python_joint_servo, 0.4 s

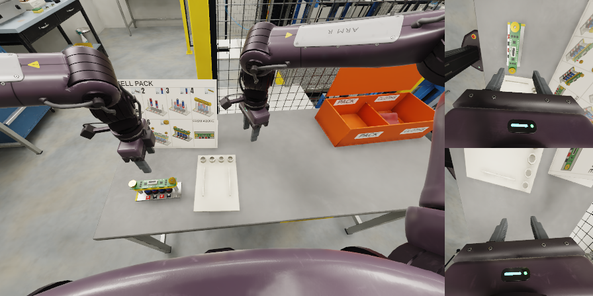R joints 119 27 -120 95 -74 23 51, 510 -140 203, 1 -4 -100, 97 25 0, 50. L joints 129 42 -126 118 -70 21 71, 429 192 201, 0 0 -100, 100 1 0, 61. Torso joints 775. Base. Head -6 53. Camera 129 -5 628, 60 -6 -80, -10 -100 0
right.servo_j([2.083, 0.466, -2.087, 1.662, -1.291, 0.402, 0.885])
right.gripper.move(0.050)
left.servo_j([2.259, 0.738, -2.203, 2.057, -1.221, 0.371, 1.231])
left.gripper.move(0.061)
torso.move(0.775)
base.move(0.000, 0.000, 0.000)
head.move(-0.098, 0.919)

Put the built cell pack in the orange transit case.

right.servo_j([2.083, 0.468, -2.089, 1.660, -1.289, 0.402, 0.880])
left.servo_j([2.257, 0.732, -2.201, 2.053, -1.221, 0.373, 1.233])
base.move(-0.014, 0.031, 0.014)
